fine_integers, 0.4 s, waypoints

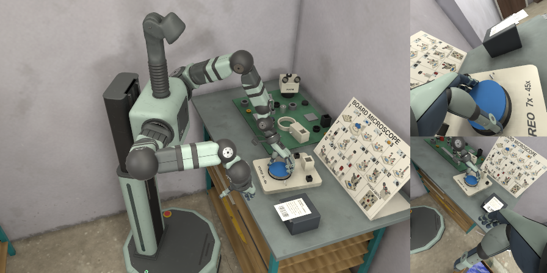R 378 -307 253, -48 5 -88, 71 60 -35, 81, tips 13 -10 103, 18 89 104, 3 90 105, -11 90 102. L 517 56 45, -2 -23 -97, -92 38 -7, 81, tips 12 10 103, 18 -88 105, 3 -88 106, -11 -84 102. Base. Camera 499 -1150 1209, -19 75 -64, 98 21 -4
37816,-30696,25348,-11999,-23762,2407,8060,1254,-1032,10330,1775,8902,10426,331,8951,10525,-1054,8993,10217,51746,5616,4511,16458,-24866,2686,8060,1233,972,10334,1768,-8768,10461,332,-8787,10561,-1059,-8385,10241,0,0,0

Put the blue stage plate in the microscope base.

37812,-30693,25350,-12000,-23762,2407,8060,1252,-1024,10333,1776,8897,10428,329,8946,10527,-1056,8988,10219,51841,5782,4145,16521,-24902,2197,7005,1157,-790,10726,1673,-8280,10569,391,-8232,10622,-1042,-7969,10272,-6,-12,-2
